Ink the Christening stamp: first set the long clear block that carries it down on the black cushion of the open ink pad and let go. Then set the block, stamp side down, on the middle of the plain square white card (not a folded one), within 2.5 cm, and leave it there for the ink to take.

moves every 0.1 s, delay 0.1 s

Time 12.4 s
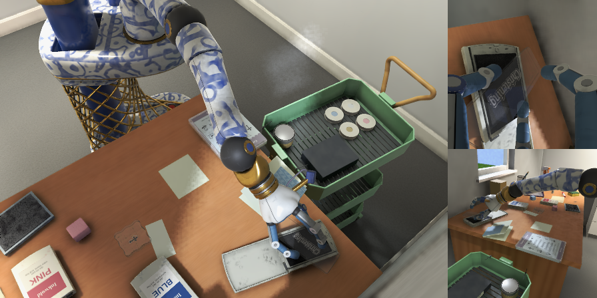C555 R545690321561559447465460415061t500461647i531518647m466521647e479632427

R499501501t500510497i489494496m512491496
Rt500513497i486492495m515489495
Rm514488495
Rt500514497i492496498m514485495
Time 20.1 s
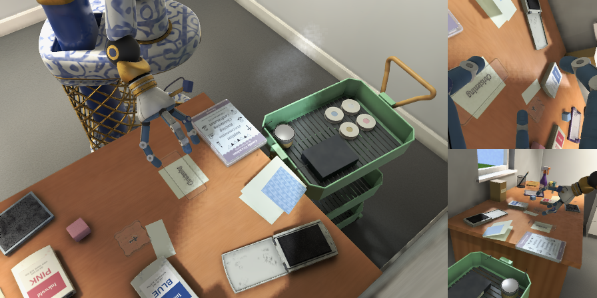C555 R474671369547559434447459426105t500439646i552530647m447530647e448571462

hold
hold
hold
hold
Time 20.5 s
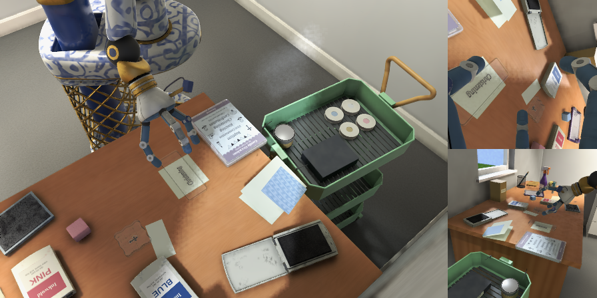C555 R474671369547559434447459426105t500439646i552530647m447530647e448571462

hold
hold
hold
hold
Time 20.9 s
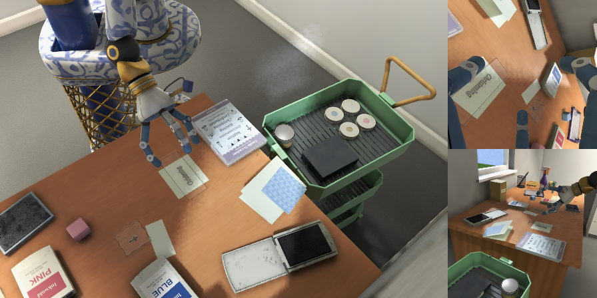C555 R474670369547559434447459426105t500439646i552530647m447530647e448571462

done
